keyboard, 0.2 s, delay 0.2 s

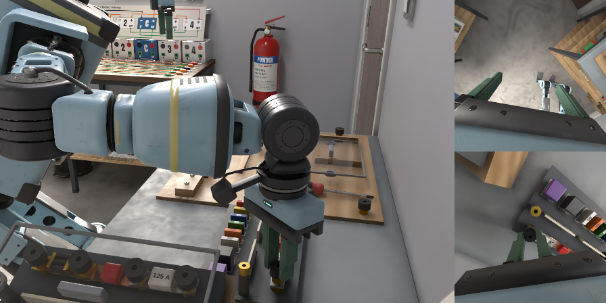R 73 391 511, 0 100 -1, -56 1 83, 23. L -209 209 1530, 0 100 0, 32 0 -95, 110. Base. Camera 1255, 0 39 92, 100 0 0

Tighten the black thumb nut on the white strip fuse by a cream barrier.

R> q24 z15
